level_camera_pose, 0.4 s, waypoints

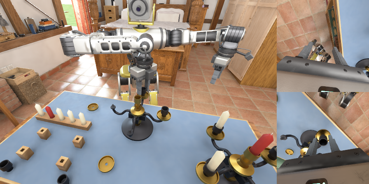R 26 342 487, 0 100 0, 75 0 66, 36. L 395 323 570, 0 100 0, -67 0 -74, 67. Base. Camera 488, 1 59 81, 100 -1 0
R507585372500600500575500566036 L599581392500600500433500426067 B500500500

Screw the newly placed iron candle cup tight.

R507585372500600501593500536000 L599581392500600501433500426067
